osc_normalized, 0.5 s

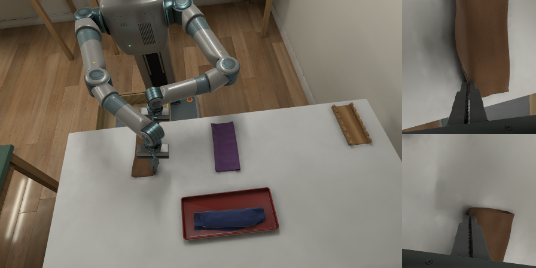R 780 19 878, 10 -19 -98, -4 -98 19, 3. L 584 30 881, 0 -20 -98, -3 -98 20, 4. Base. Camera 1259 242 1934, -51 1 -86, 11 99 -6

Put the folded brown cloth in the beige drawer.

[-0.003, -0.026, 0.189, 0.049, 0.000, -0.001, 1.00, -0.006, -0.027, 0.188, 0.058, 0.000, 0.000, 0.95, 0.000, 0.000, 0.000]
